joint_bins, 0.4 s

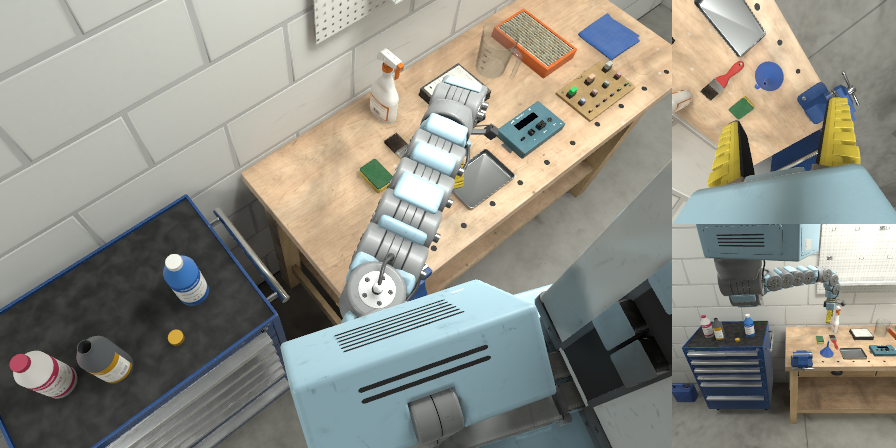R joints 63 33 33 -2 -10 -28 -130, -145 -590 267, -3 1 -100, -2 100 1, 92. Torso joints 544. Base. Camera 299 43 1396, -12 -44 -89, -96 27 -1

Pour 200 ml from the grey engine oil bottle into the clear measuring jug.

74 115 126 138 113 124 155 255 128 128 128 128
